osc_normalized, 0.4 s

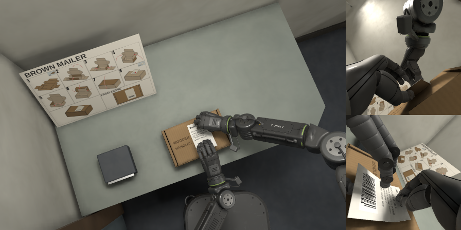R 504 157 841, 11 33 -94, 29 89 35, 0, tips 11 41 102, 18 39 104, 4 41 104, -11 42 102, -23 44 92. L 433 135 864, 84 20 -50, -49 -12 -87, 21, tips 13 -19 104, 17 -52 105, 3 -53 105, -10 -52 102, -23 -54 92. Base. Camera 321 278 2092, 18 -2 -98, -8 -100 1

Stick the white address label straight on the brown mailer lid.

[0.000, 0.000, 0.000, 0.000, 0.000, 0.000, 1.00, -0.032, -0.174, 0.100, 0.024, 0.110, 0.057, -0.012, 0.054, 0.030, 0.000, 0.000, 0.000, 0.000, 0.000, 0.000, -0.038, -0.010, -0.005, 0.000, 0.000, 0.000, 0.53, -0.003, -0.019, 0.006, 0.000, 0.000, 0.000, 0.000, 0.000, 0.000, 0.000, 0.000, 0.000, 0.000, 0.000, 0.000, 0.000, 0.000, 0.000]
